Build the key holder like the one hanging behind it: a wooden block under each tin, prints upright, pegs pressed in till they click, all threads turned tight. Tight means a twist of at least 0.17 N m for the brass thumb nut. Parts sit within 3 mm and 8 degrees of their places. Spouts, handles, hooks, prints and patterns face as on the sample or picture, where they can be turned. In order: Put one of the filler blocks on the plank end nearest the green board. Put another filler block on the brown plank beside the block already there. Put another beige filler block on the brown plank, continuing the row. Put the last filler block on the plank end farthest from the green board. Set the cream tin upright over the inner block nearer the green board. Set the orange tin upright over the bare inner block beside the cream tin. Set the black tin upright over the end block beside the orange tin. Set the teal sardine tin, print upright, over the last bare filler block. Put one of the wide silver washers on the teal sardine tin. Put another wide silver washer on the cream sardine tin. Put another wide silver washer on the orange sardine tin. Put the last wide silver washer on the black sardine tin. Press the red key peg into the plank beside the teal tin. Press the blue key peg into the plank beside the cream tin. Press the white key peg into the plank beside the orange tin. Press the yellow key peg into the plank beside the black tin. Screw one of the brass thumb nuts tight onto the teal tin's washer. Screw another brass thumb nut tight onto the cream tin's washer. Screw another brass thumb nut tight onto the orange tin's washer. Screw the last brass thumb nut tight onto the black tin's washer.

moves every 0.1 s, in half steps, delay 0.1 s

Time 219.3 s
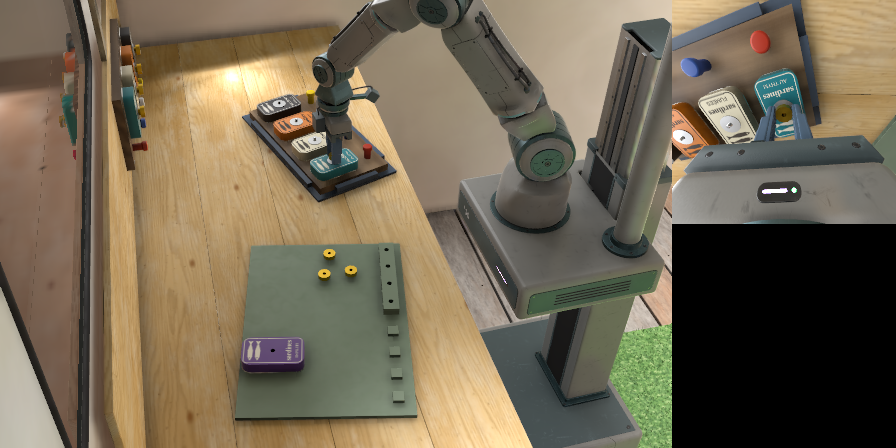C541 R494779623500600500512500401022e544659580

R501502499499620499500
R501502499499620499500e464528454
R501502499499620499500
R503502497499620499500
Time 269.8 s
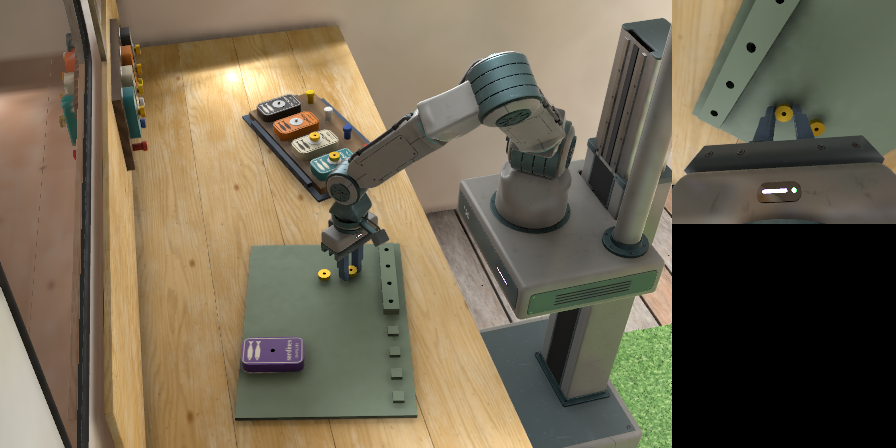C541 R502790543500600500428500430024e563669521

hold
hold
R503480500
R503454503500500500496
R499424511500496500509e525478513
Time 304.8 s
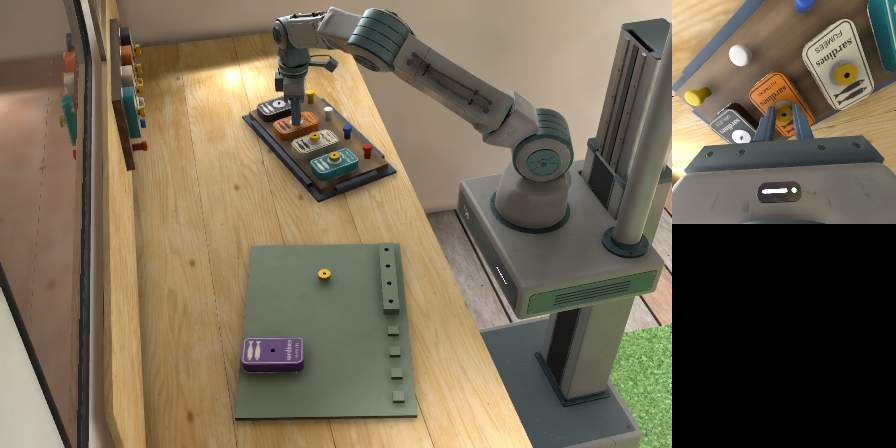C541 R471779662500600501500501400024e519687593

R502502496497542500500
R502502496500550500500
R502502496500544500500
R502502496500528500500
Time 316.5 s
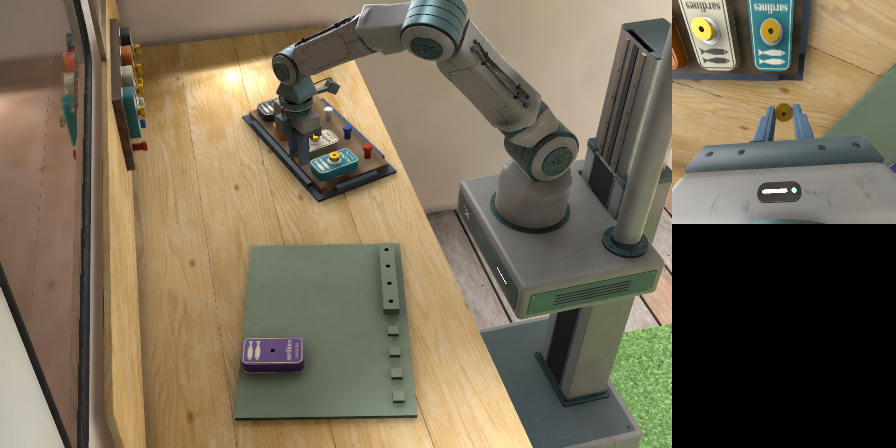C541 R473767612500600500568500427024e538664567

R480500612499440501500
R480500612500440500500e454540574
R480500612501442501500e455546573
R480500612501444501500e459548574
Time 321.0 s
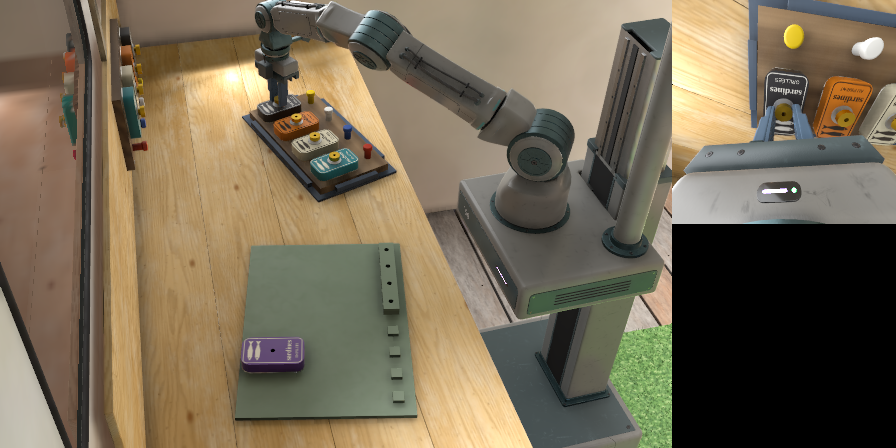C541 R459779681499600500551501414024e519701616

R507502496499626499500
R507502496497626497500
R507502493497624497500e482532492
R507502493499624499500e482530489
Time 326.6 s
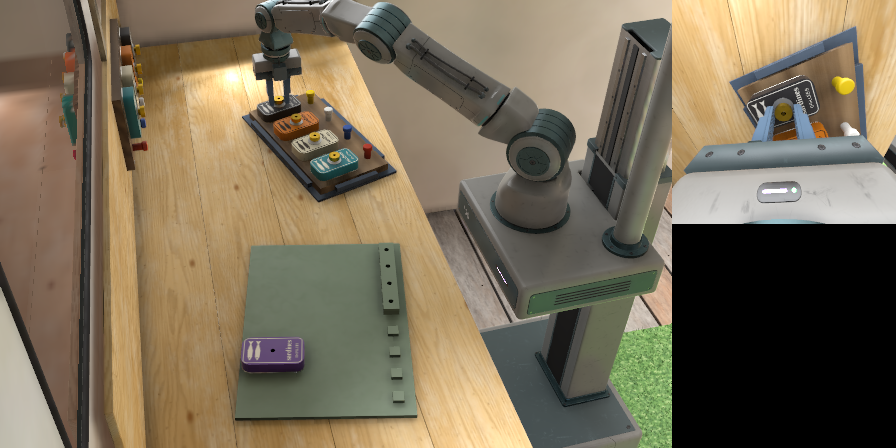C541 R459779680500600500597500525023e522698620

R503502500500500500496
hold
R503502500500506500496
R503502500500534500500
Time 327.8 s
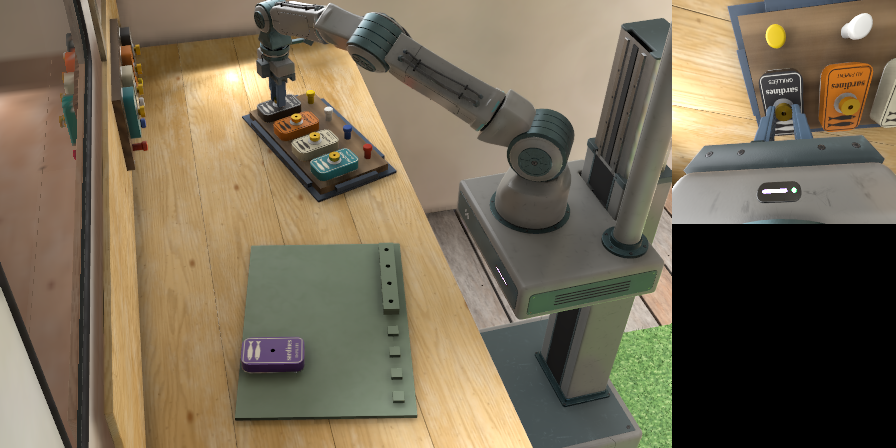C541 R459779681499600500531500405022e518702615

R507502496499626499500
R509502495499626499500
R509502495499624499500
R507502493499624499500e483532491
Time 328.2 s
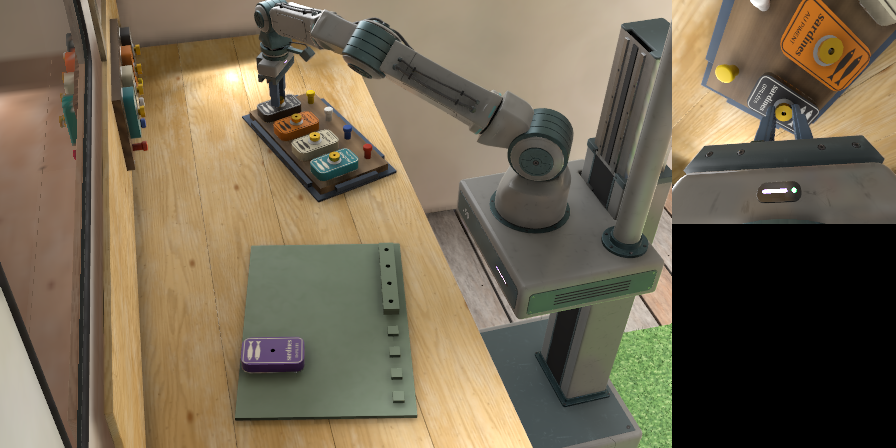C541 R459779681499600501446500416022e516704613

R507502493497626500500e483532491
R506502492497626500500e483532494
R505502490496624498500
R505502490496624498500
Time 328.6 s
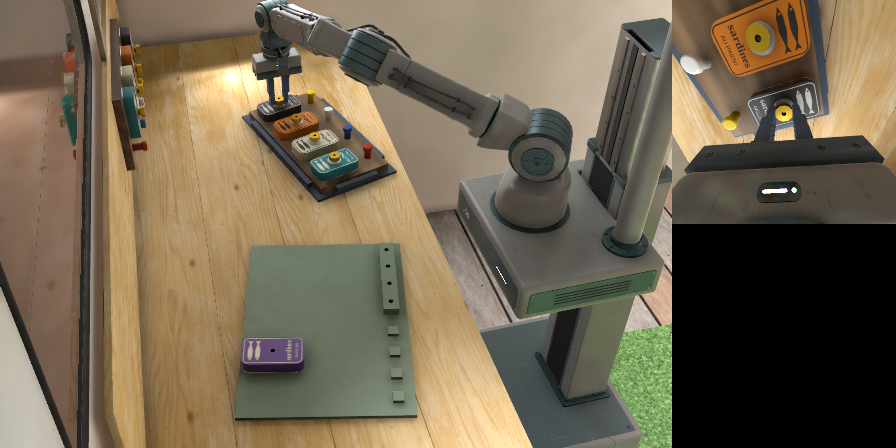C541 R459779681499600501401500488022e514707611

R503502489497624500500
R503502489497626500500
R502502490497626500500e487532495
R502502490497624500500
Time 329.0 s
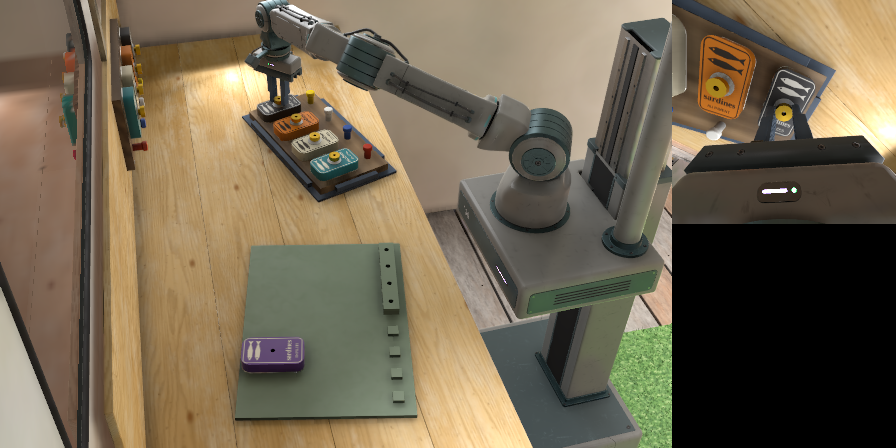C541 R460779681500600501428499569022e513709610

R502502490499620499500
R500502492497606500500
R500502492497582500500
R499502493497548500500
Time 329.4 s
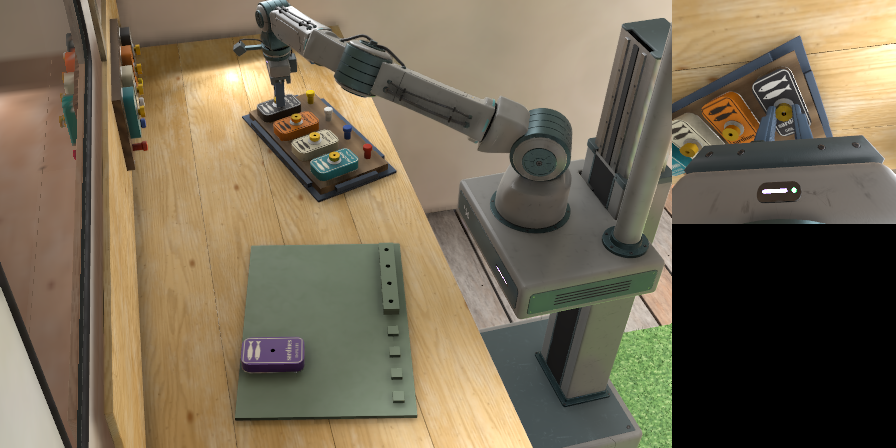C541 R460779681500600501494499600022e512711609

R500502494497518500512
hold
hold
hold
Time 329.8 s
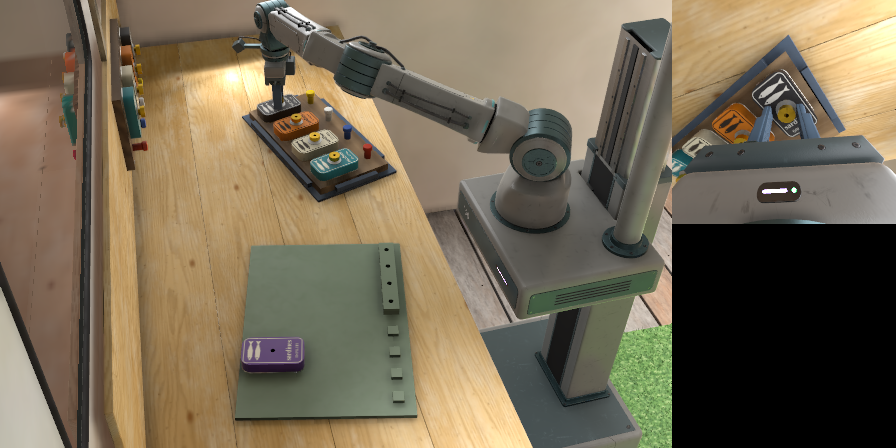C541 R459779680500600500501500600034e512712609

R506500500500494500500
R504500502501466501500
R504500502501432501500e498510504
R504500502500402500500
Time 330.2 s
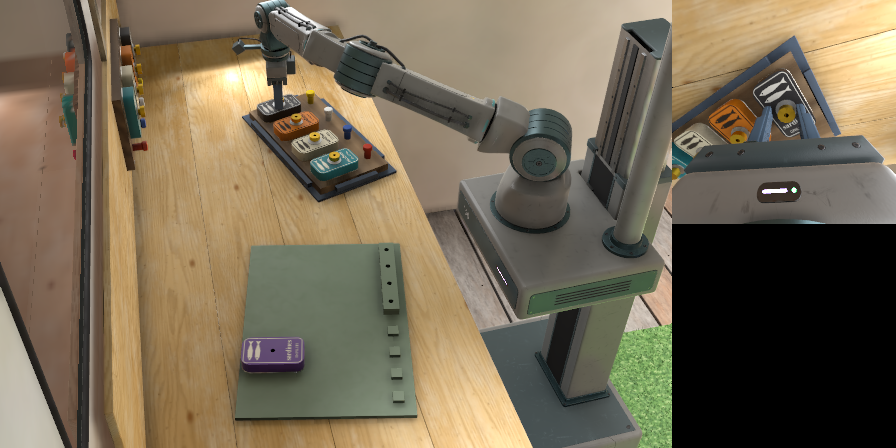C541 R459779680500600500479500598034e512711609

R504502499500386500500
R501500499499378501500
R503500497500374503500e501504507
R501500499501374501500
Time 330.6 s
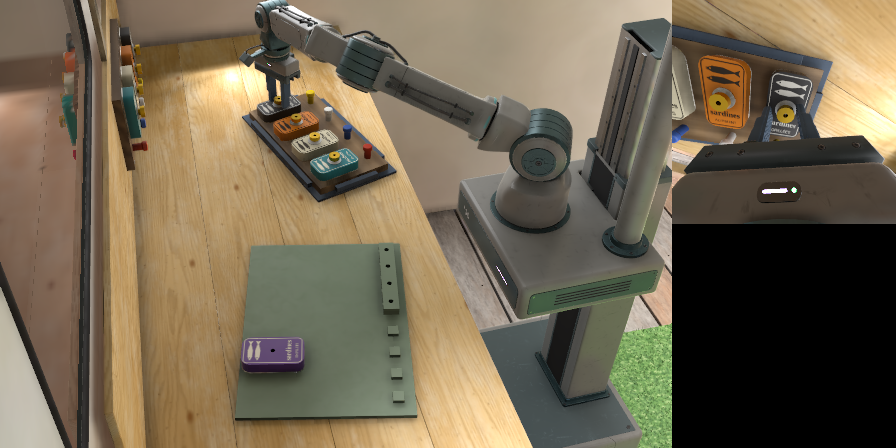C541 R459779681500600500413500550034e513709610

R503502497501374501500
R503500500500374500500
R506502500500376500500
R503500500500376500500
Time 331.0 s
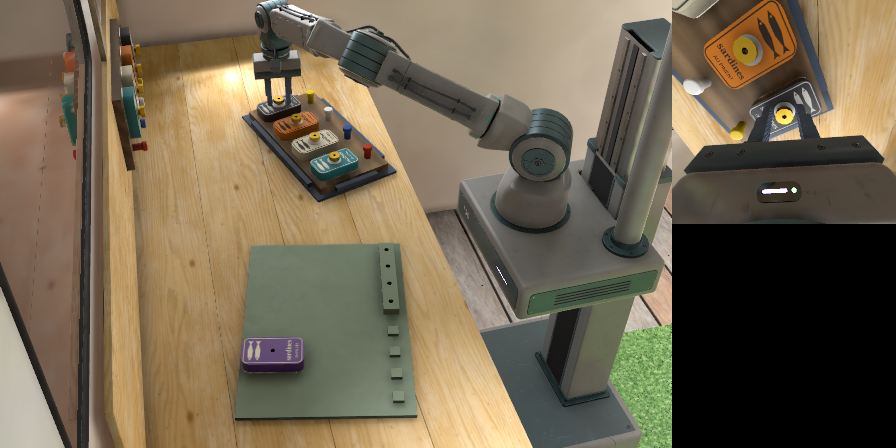C541 R459779680500600500406500465034e515706611

R504500499500376500500e502506511
R503500500499374501500
R503502500500374503500
R503500500501374501500
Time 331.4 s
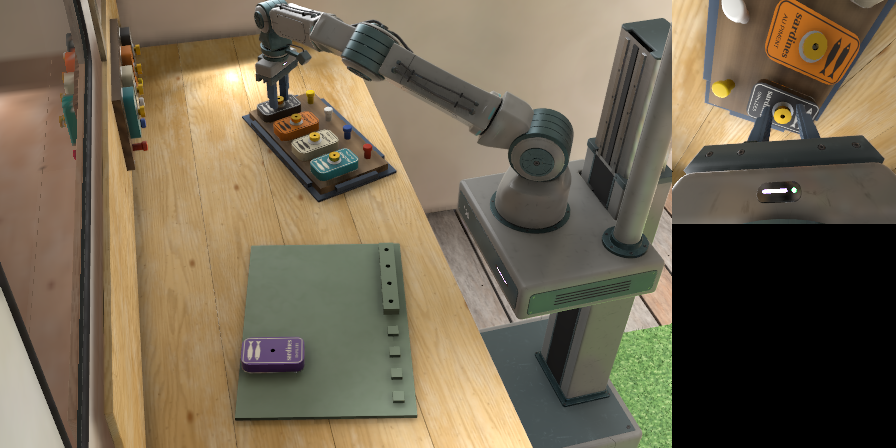C541 R459779680500600500468500405034e517703614

R504500499501376501500e501506510
R503500500500376500500
R506502500500376500500
R503500500501374501500
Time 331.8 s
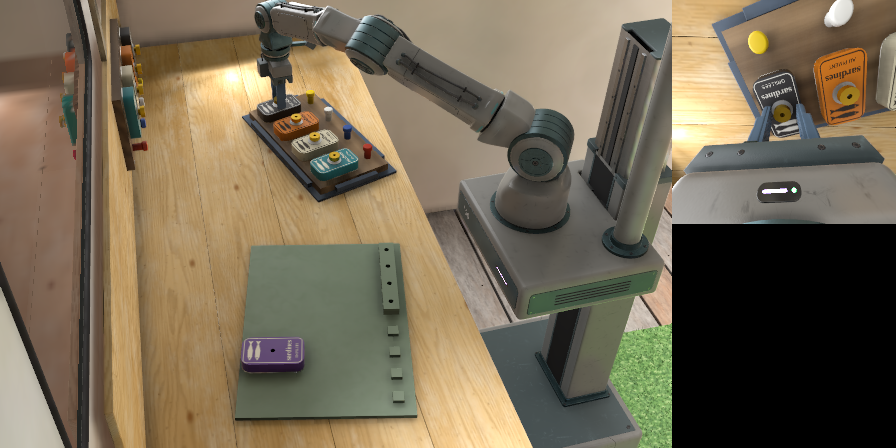C541 R459779680500600500552500415034e518701616

R504500499501374501500
R503500500500376500500e502510514
R504502499500380500500
R503502500500394500500
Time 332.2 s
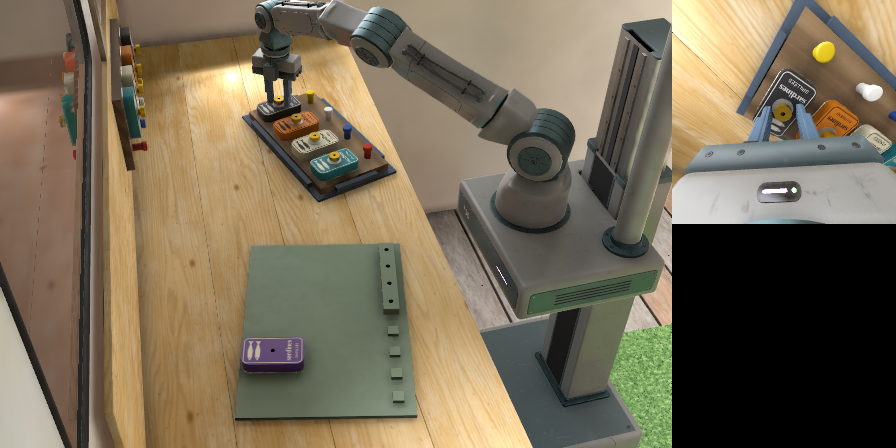C541 R459779680500600500599500485034e521699618

R504500499499416501500
R503500500499452501500
hold
hold
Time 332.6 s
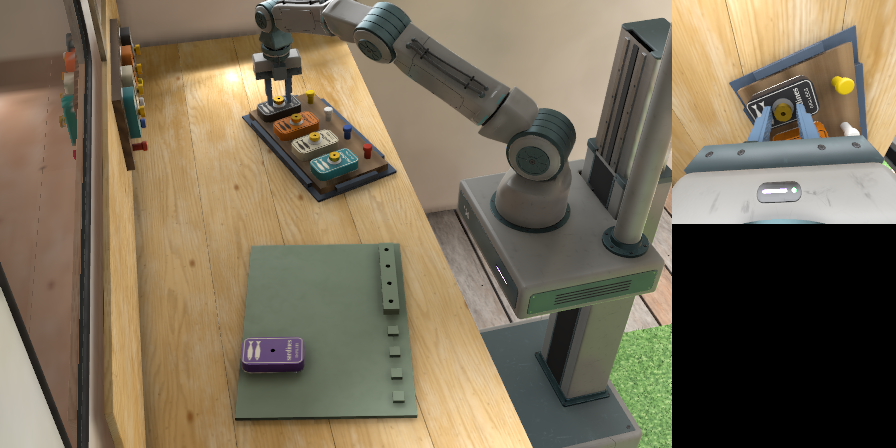C541 R459779680500600499597500524034e522698620

hold
R504502499500500500496
hold
R503500500501500501496
hold
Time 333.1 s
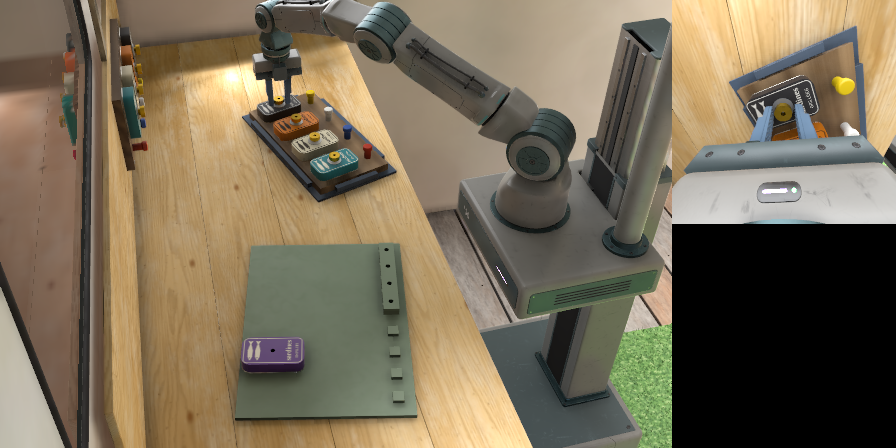C541 R459779680500600500597500524026e522697620

R501500499500500500496
R503502497
R504502499500500500496
hold
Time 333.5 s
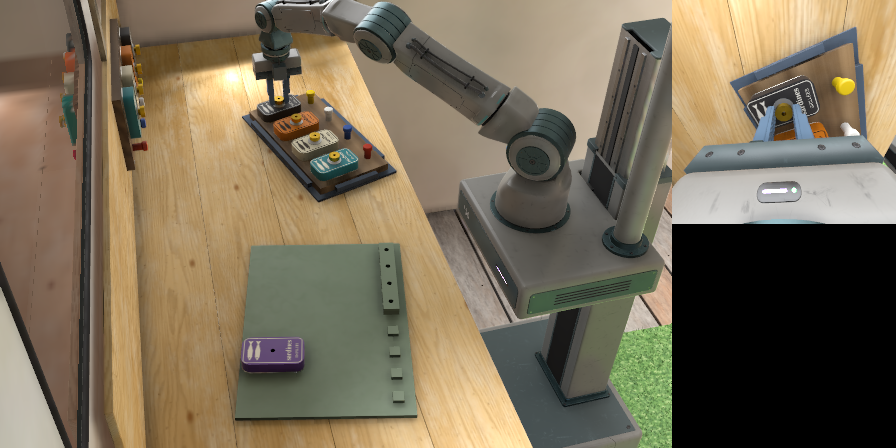C541 R459779680500600500597500524024e522697620

R504502499500518500500
R504502499500552500500
R504502499500584500500e479528489
R504502499499608499500
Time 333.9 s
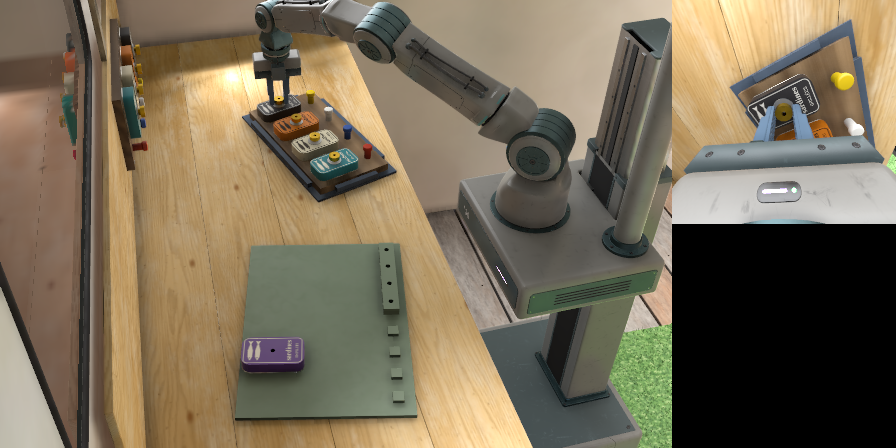C541 R459779680500600500600500502024e521698619

R504502499499620499500
R506502497499626499500
R506502497499626499500e479530486
R506502497499626499500
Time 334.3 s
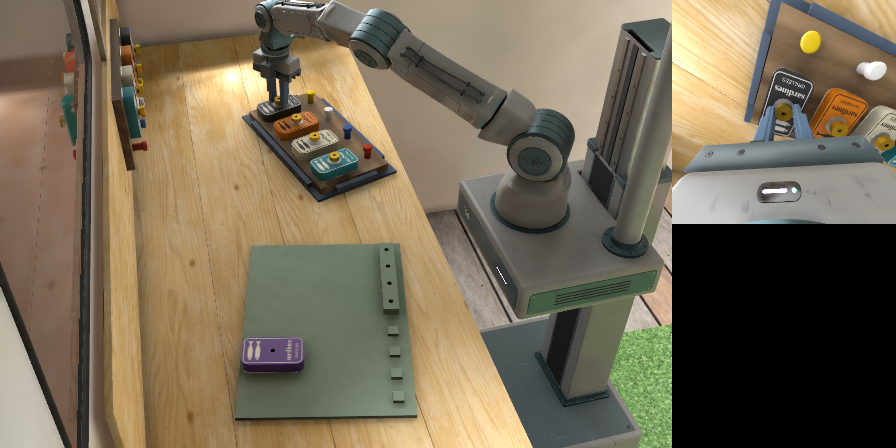C541 R459779681499600500568501427024e519700616

R507502496499624499500
R507502496499624499500
R506502495499626499500
R506502495497626497500e482538492
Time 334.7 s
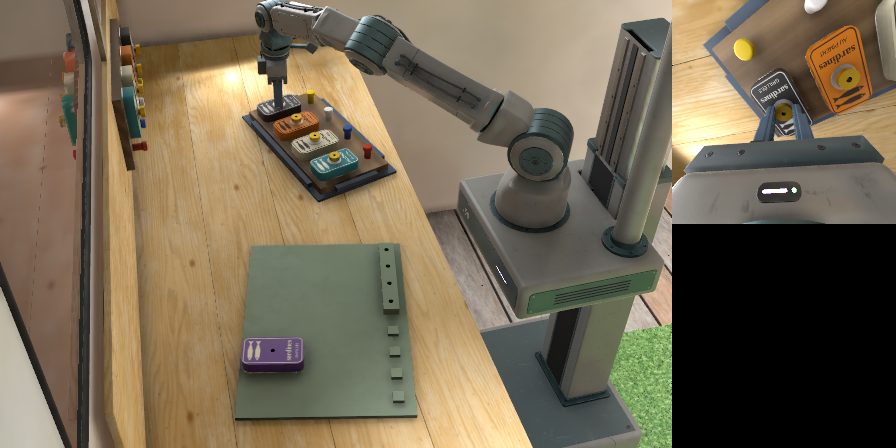C541 R459779681499600501487500401024e517702614

R505502493499624499500
R503502494499624499496
R504502496497626500500
R504502496497626500500
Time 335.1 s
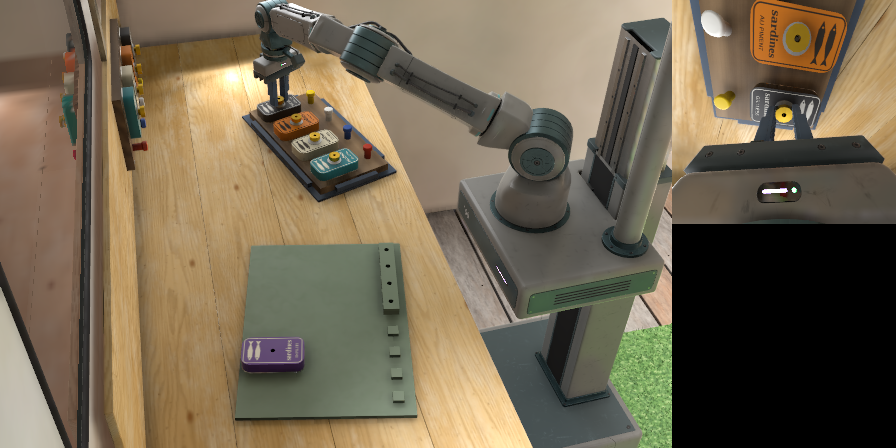C541 R459779681500600501415500447023e515706612

R504502496499624499500e487532495
R504502496499624499500
R504502496499626499500
R504502496499626499500
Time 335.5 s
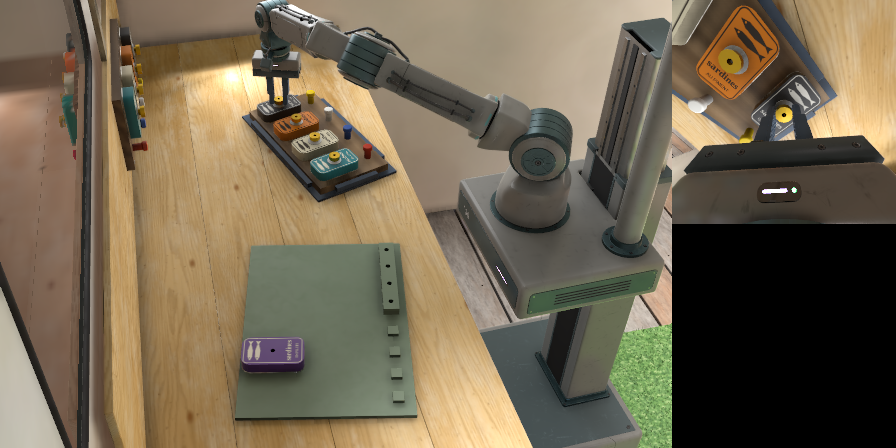C541 R459779681500600500405500532022e513708610

R504502496499624499500e490532498
R503502494499624499500
R503502494499614499500
R505502493497596500500
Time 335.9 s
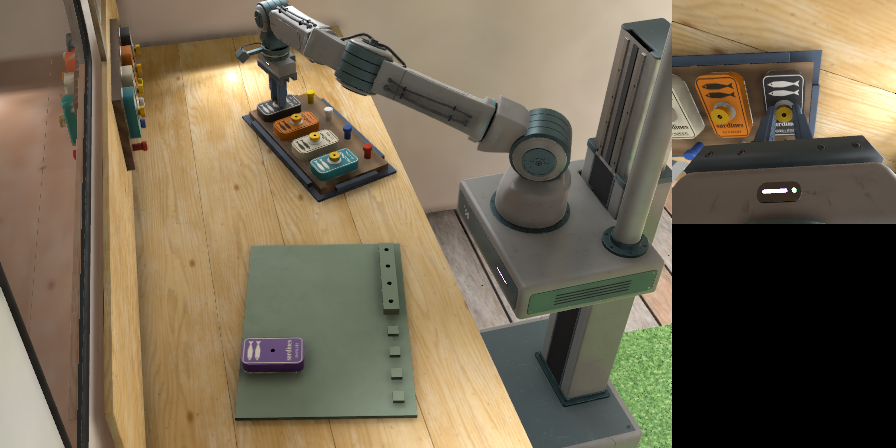C541 R459779681500600501463499593022e512711609

R506502495497566500500
R506502495497532500500
R506502495499510499512
hold
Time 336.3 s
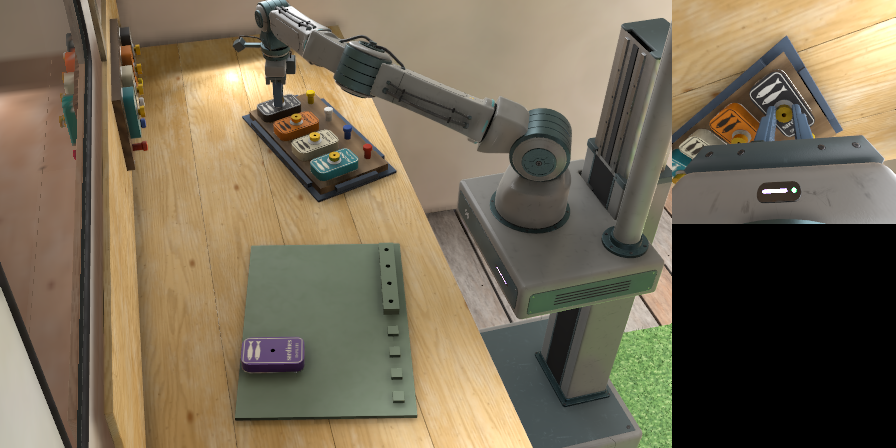C541 R459779681499600501502499600022e512711609

hold
hold
R503500500499480501500
R503500500499448501500e501512507
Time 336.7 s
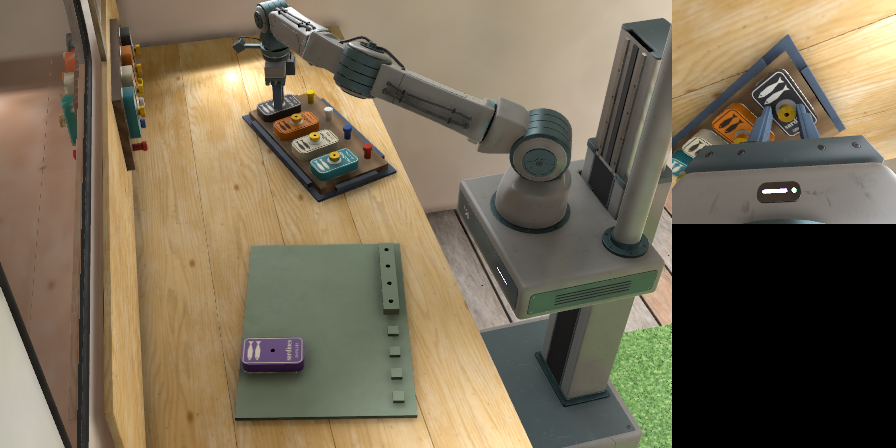C541 R459779680500600500501500600034e512711608

R503500500500414500500
R503502500501392501500
R503500500500380503500
R506500500501376501500e502502509
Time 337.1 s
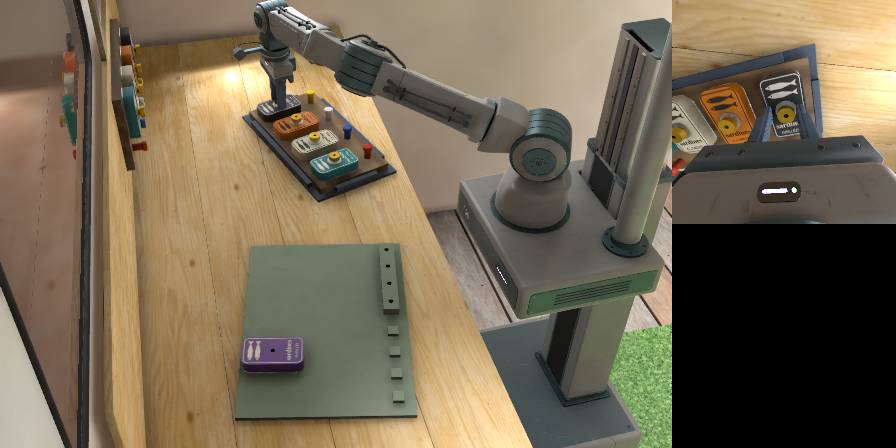C541 R459779680500600500442500582034e513709609

R503500500500374500500
R501502499500374500500
R503500500500376500500e502504511
R506500500501376501500
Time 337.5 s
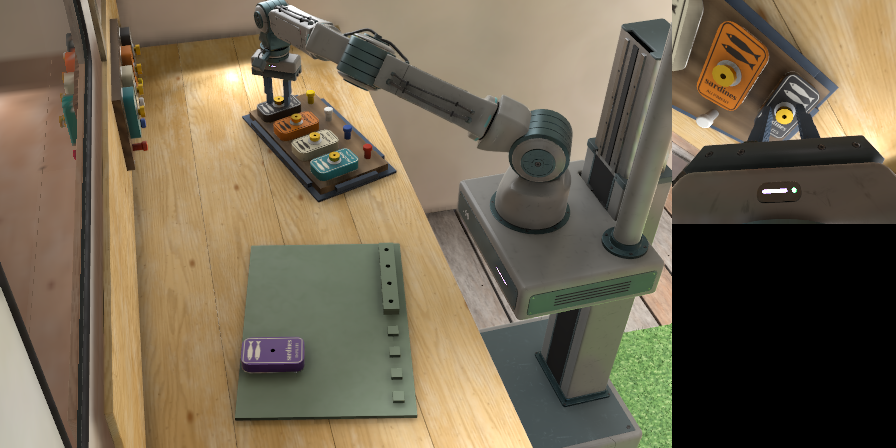C541 R459779680500600500400500507034e514707611

R503500497500376503500
R503502500499374501500
R504502502500374500500e504508513
R503500500501374501500
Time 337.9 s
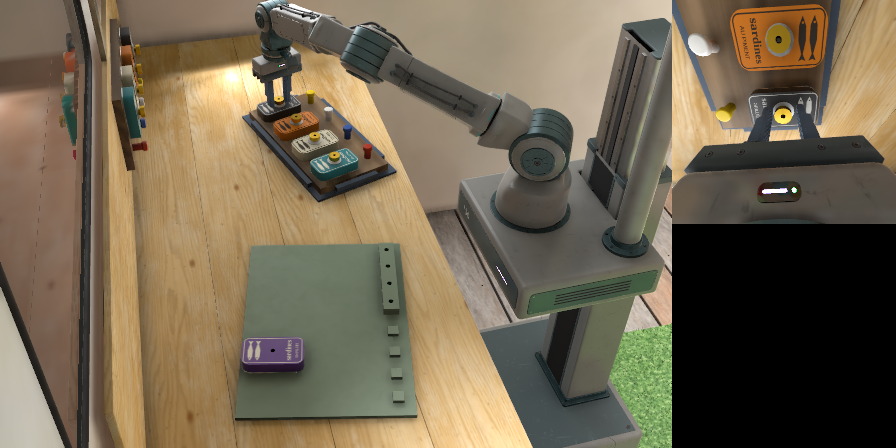C541 R459780680500600500431500428034e516704613

R504500499501376501500
R506500500500376500500
R504502499500376500500e502508511
R501500499501374501500
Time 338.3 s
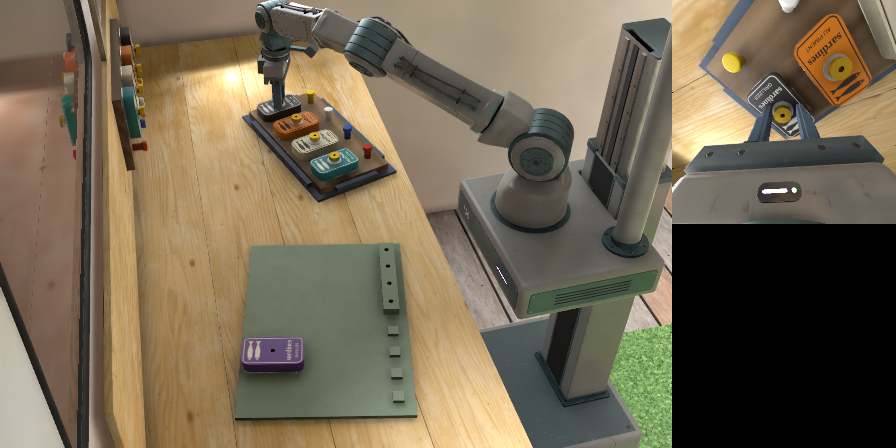C541 R459779680500600500511500401034e518702615

R501500499501374501500
R503500500500376500500
R504500502500376500500
R503502500499376501500e503512516
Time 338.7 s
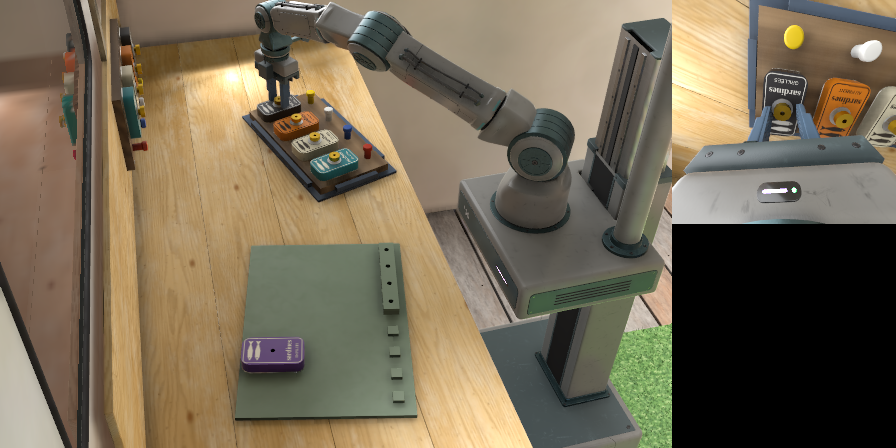C541 R459779680500600500584500445034e520699618

R504500499499386501500
R504502499500404500500
R504500499501434501500
R503500500501468501500
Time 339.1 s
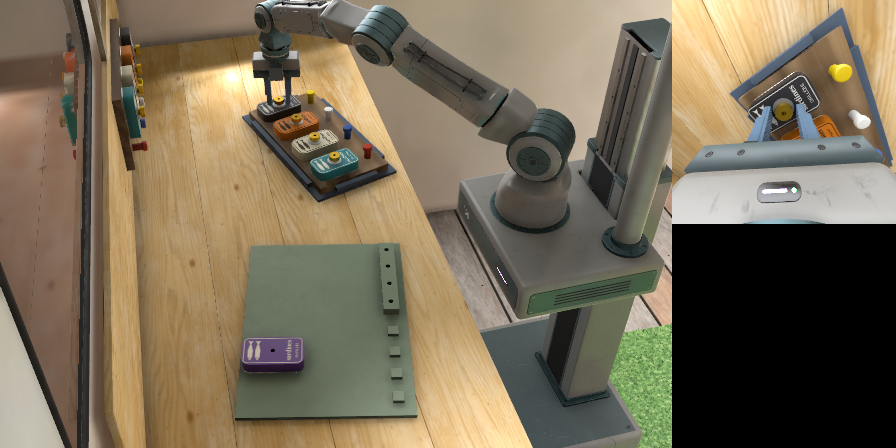C541 R459779680500600500599500517034e522698620

R503500500
hold
hold
R504502499500500500496
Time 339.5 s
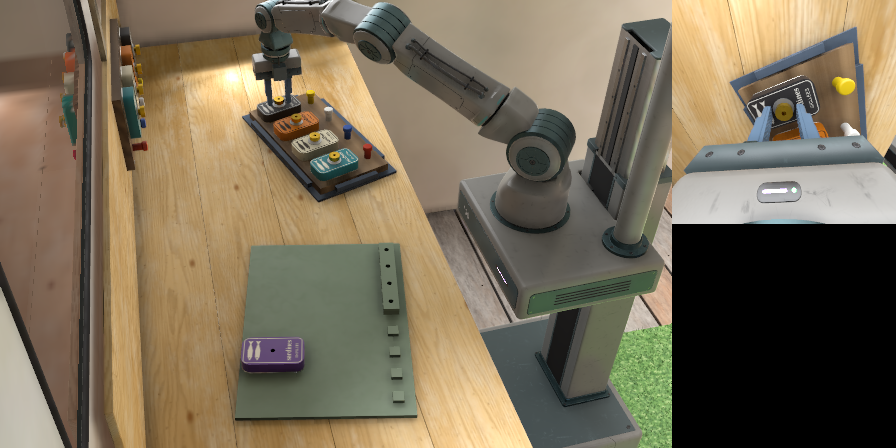C541 R459779680500600500597500525034e522698620

hold
R503502500500500500496
hold
R503500500500500500496
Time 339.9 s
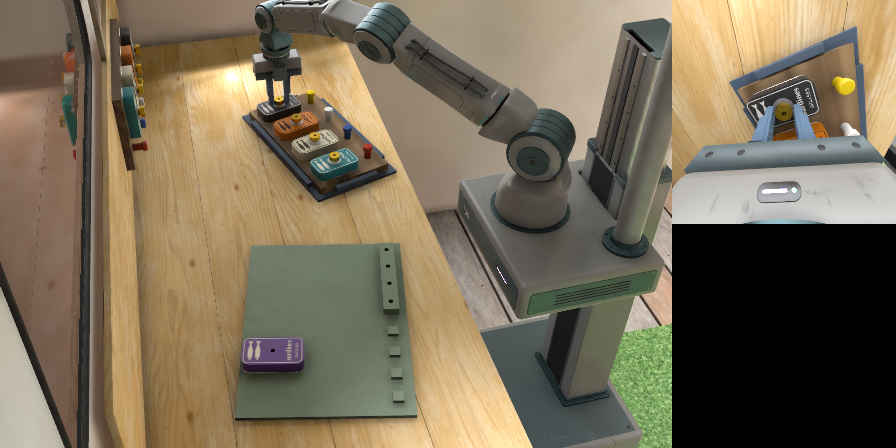C541 R459779680500600500597500525027e522698620

hold
R504500499500500500496
hold
R504500499500520500500
R504500499500552500500
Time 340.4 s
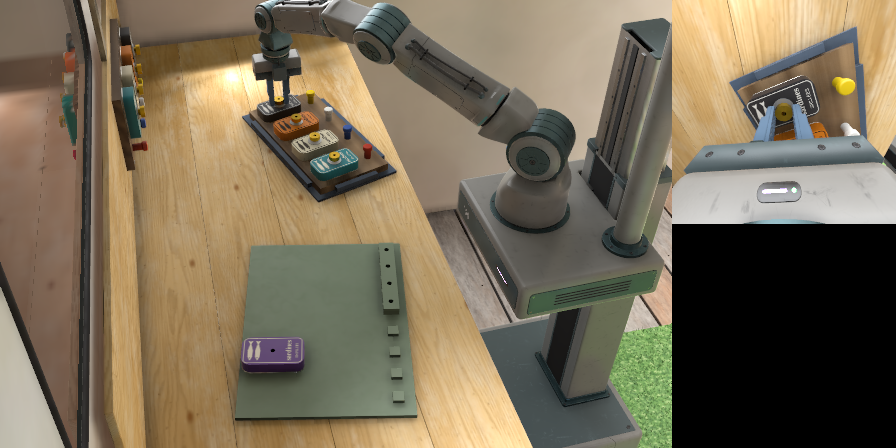C541 R459779680500600500597500524024e522698620

R504500499500584500500
R504500499500608500500e479528486
R504500499500620500500
R504500499500624500500
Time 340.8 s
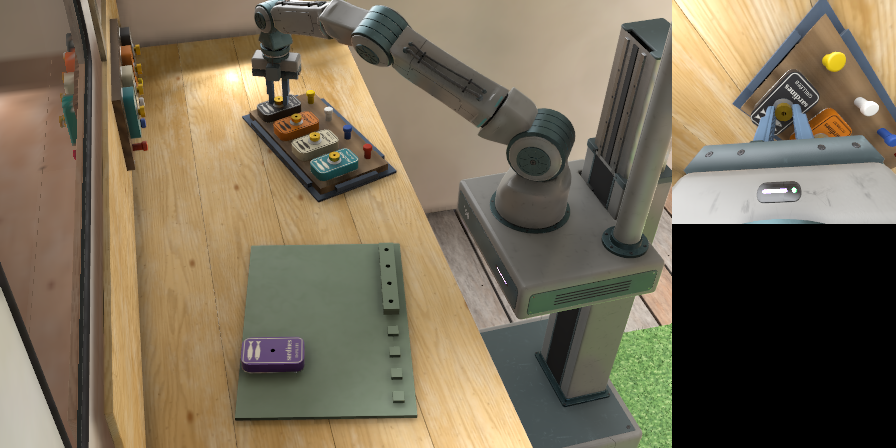C541 R459779680500600500593500463024e520700617

R506500497499626499500
R506500497499626499500e481532488
R507500496499626499500
R506500495499624499500
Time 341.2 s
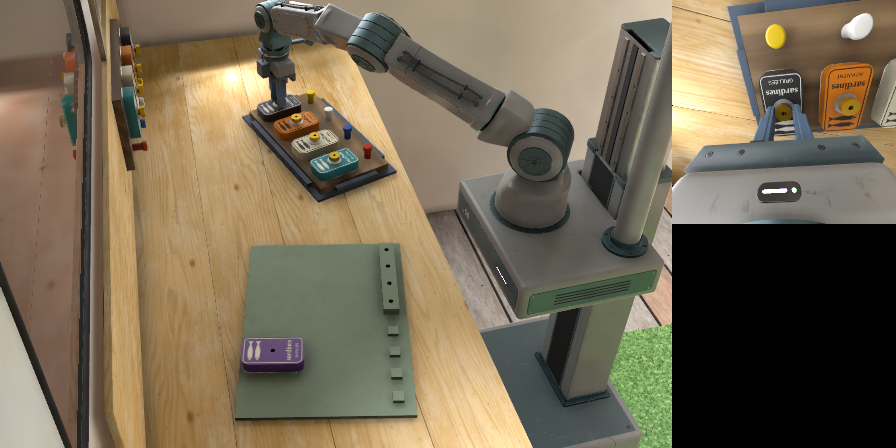C541 R459779681499600500530500405024e517702615

R506500495499626499500
R507500493499626499500
R507500493499626499500e483532491
R503500494497624500506e485534492
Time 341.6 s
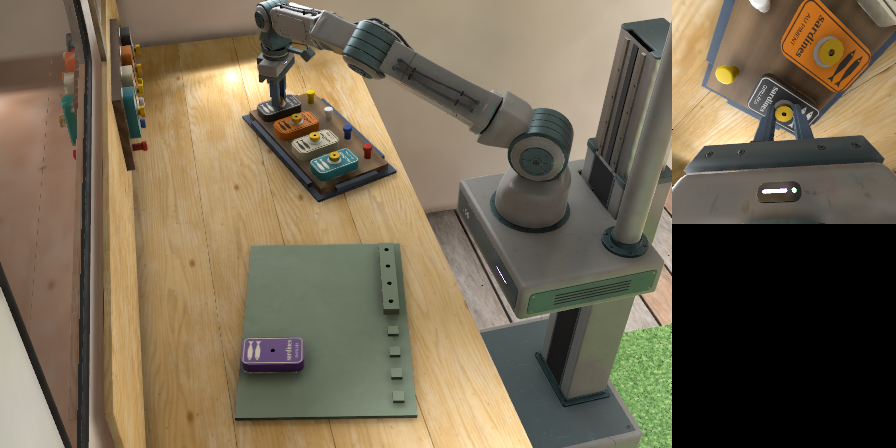C541 R459779681500600501446500416023e516704612

R503500494497624500500
R503500494499624499500
R504500496499626499500
R504500496499626499506
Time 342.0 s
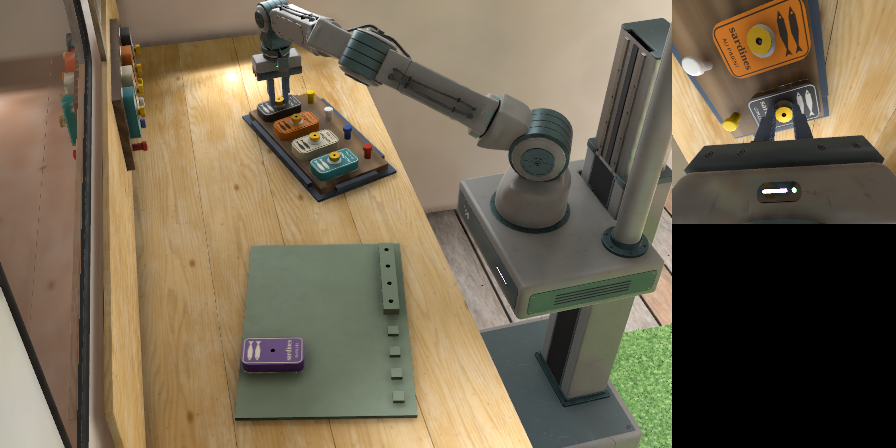C541 R459779681500600500401500488023e514707611

R504500496499626499500e489532494
R503500494499626499500
R503500494499624499500
R503500494499624499500
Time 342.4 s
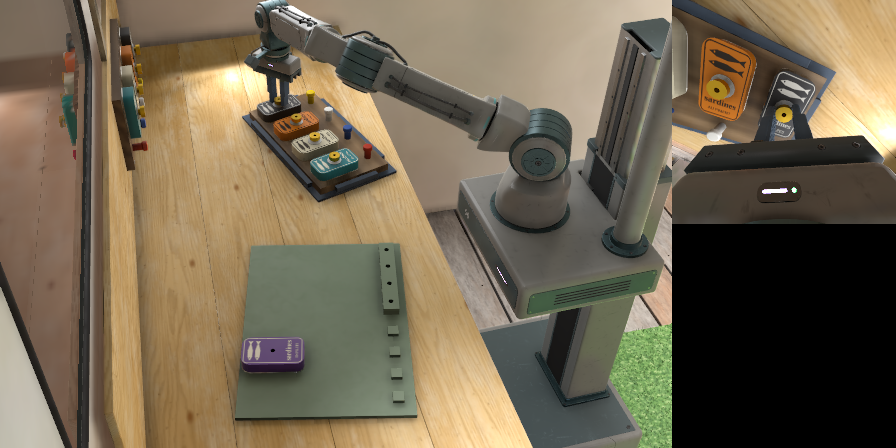C541 R459779681500600500428500569022e512710609

R503500494499614499500
R505500493499598499500e493526498
R506500495499568501500
R506502495499536501506
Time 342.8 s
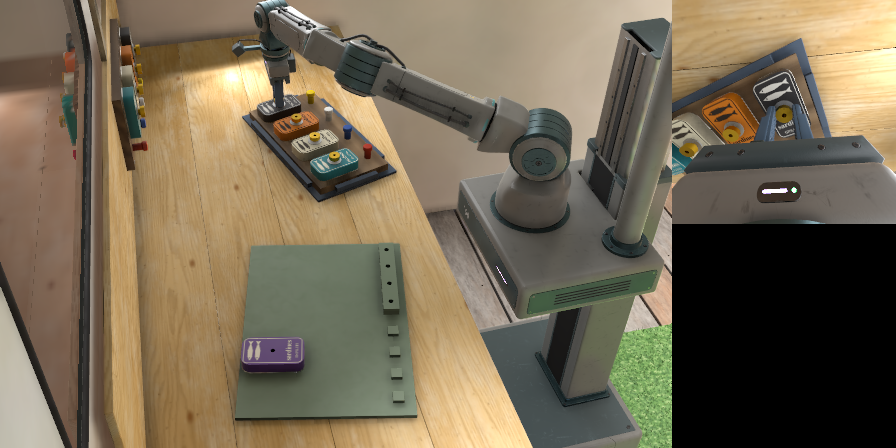C541 R459779681500600501492499600024e511712609

hold
hold
hold
hold
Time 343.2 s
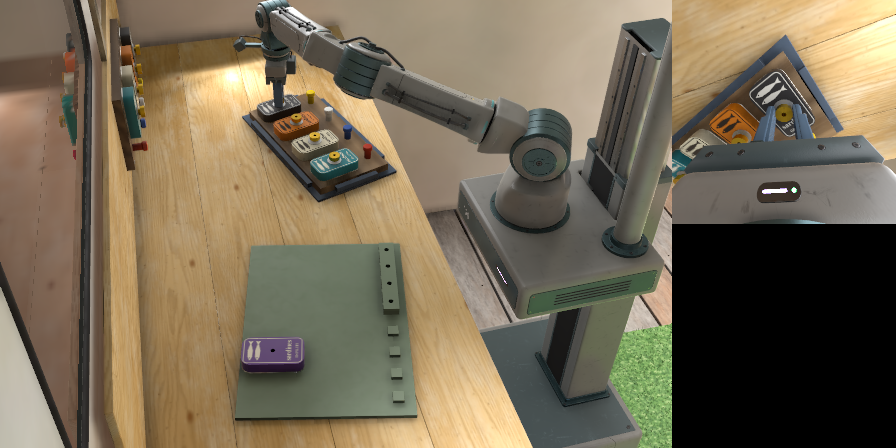C541 R459779681499600501502499600024e511712608

R503502494499500499513
hold
R503500497
hold
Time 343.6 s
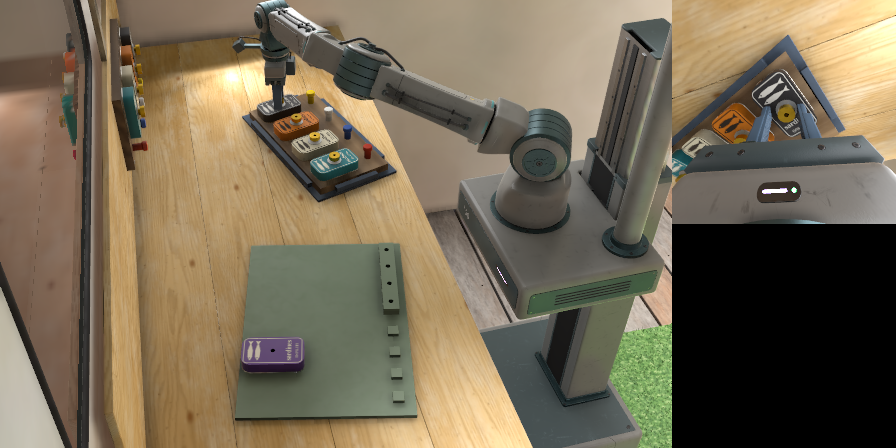C541 R459779680500600500502500600037e511712608

hold
hold
R503482500
R504458499
R506432500
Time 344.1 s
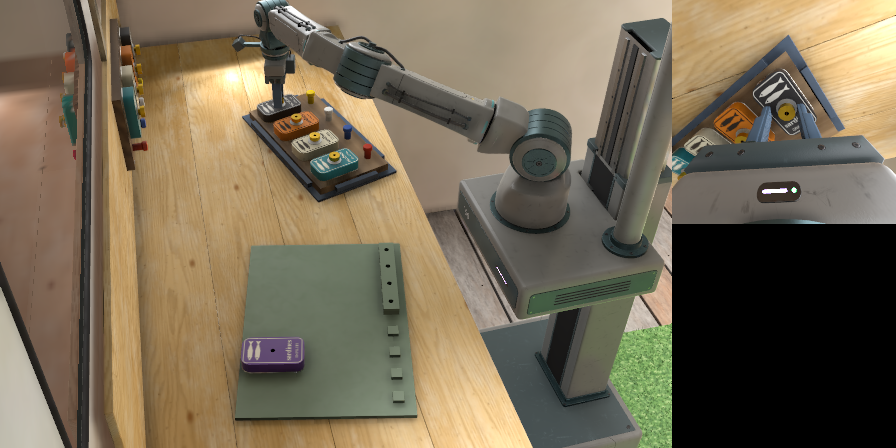C541 R459776680500600500502500600037e512710608

R506420500500500500540
R504412502500500500540
R506416500500500500540
R504432499500500500536
